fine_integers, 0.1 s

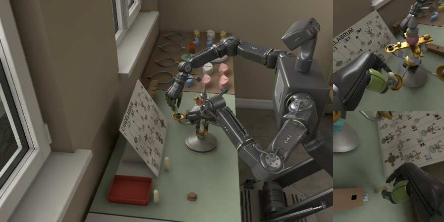R 594 -143 69, 0 0 -100, 50 86 0, 10, tips 15 30 125, 15 66 125, 6 43 74, -10 40 66, -21 39 60. L 443 174 216, -17 -29 -94, -86 50 0, 9, tips 17 -29 125, 16 -62 125, 7 -45 63, -10 -43 56, -22 -41 51. Base. Camera 418 1376 1106, 12 -81 -57, -99 -14 -2
59358,-14324,6948,-8214,-30316,4,953,1494,2999,12480,1524,6556,12538,638,4347,7391,-995,4013,6590,-2137,3944,6005,44252,17421,21569,14115,-24563,2479,891,1653,-2925,12453,1643,-6179,12547,659,-4455,6303,-989,-4257,5576,-2191,-4147,5060,0,0,0

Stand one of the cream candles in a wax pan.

59315,-14294,6899,-8207,-30318,21,262,1489,3426,12483,1524,6056,12538,627,4354,7342,-997,4015,6590,-2111,3946,6020,44324,17690,22558,14110,-24559,2486,1657,1653,-2325,12453,1643,-6879,12547,659,-4454,6503,-989,-4157,5776,-2191,-4047,5160,-11,-2,0
